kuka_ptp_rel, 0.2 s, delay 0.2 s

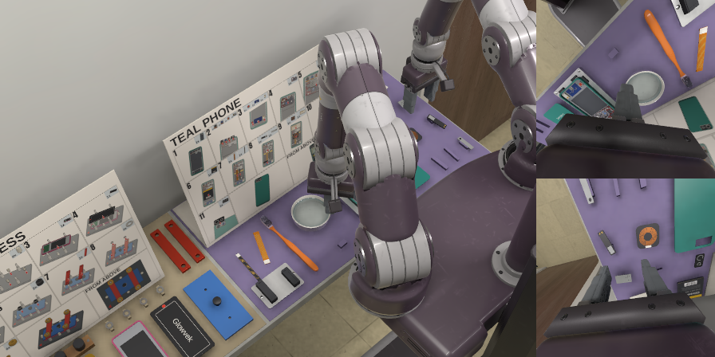R joints 18 61 -9 113 0 17 -14, 430 -309 67, -2 1 -100, 7 100 1, 54. L joints -25 35 27 112 2 4 -26, 340 56 75, 1 -1 -100, 76 65 0, 0. Torso joints 794. Base. Camera -296 679 1401, 48 -35 -81, -63 -77 -4

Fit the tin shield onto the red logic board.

R: PTP_REL {A1 -0.14, A2 3.86, A3 -0.45, A4 -3.84, A5 0.02, A6 0.41, A7 0.13}
L: PTP_REL {A1 7.68, A2 -6.95, A3 7.45, A4 1.25, A5 0.17, A6 -1.62, A7 7.00}
L: GRIP(0.2)
SET_torso({t1 2.2})
